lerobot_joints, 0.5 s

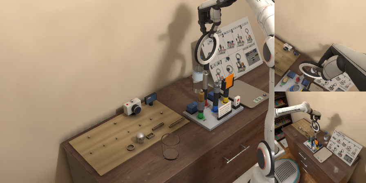R joints 35 10 72 1 79 -61, 616 -264 1213, 4 0 -100, 100 1 4, 2, tips 21 50 176, 23 81 178, 9 64 89, -15 61 79, -31 59 72. Torso joints 442. Base. Camera -320 829 1862, 67 -49 -55, -62 -78 -7
{"j1.pos": 34.8, "j2.pos": 10.3, "j3.pos": 71.7, "j4.pos": 1.4, "j5.pos": 78.6, "j6.pos": -61.1, "grip.pos": 1, "thumb_x.pos": 21.4, "thumb_y.pos": 49.6, "thumb_z.pos": 175.8, "index_x.pos": 22.9, "index_y.pos": 81.2, "index_z.pos": 178.2, "middle_x.pos": 9.3, "middle_y.pos": 63.7, "middle_z.pos": 89.4, "ring_x.pos": -14.6, "ring_y.pos": 60.5, "ring_z.pos": 79.2, "little_x.pos": -31.1, "little_y.pos": 59.3, "little_z.pos": 72.5, "t1.pos": 442.1, "forward.pos": 0.0, "left.pos": 0.0, "turn_left.pos": 0.0}

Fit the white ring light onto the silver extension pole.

{"j1.pos": 34.7, "j2.pos": 10.1, "j3.pos": 72.0, "j4.pos": 1.4, "j5.pos": 78.4, "j6.pos": -61.0, "grip.pos": 0, "thumb_x.pos": 29.1, "thumb_y.pos": 96.7, "thumb_z.pos": 152.8, "index_x.pos": 32.6, "index_y.pos": 33.6, "index_z.pos": 152.0, "middle_x.pos": 9.3, "middle_y.pos": 63.6, "middle_z.pos": 89.1, "ring_x.pos": -14.1, "ring_y.pos": 60.4, "ring_z.pos": 79.1, "little_x.pos": -30.4, "little_y.pos": 59.2, "little_z.pos": 72.6, "t1.pos": 442.1, "forward.pos": 0.0, "left.pos": 0.0, "turn_left.pos": 0.0}
